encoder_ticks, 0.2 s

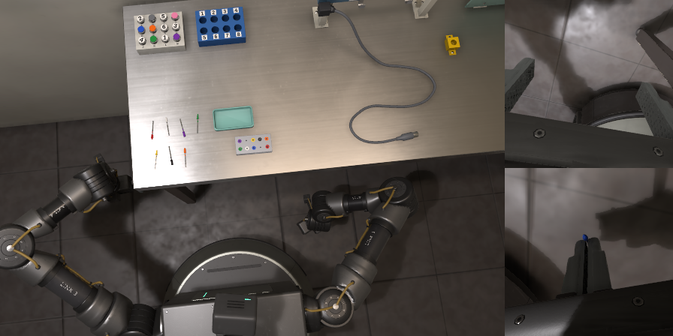R joints 80 46 -125 131 -59 -33 142, 315 -298 115, 2 1 -100, 43 -90 0, 1. L joints 127 42 -127 114 -71 24 161, 464 331 388, -7 -1 -100, 8 -100 0, 110. Torso joints 85. Camera 271 -53 1744, 17 -3 -99, -11 -99 1
2956,2570,627,3538,1377,1670,3669,1,3493,2531,601,3347,1239,2320,3875,110,85

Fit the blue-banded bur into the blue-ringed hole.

2909,2737,645,3594,1487,1563,3478,3,3493,2531,601,3347,1239,2320,3875,110,85
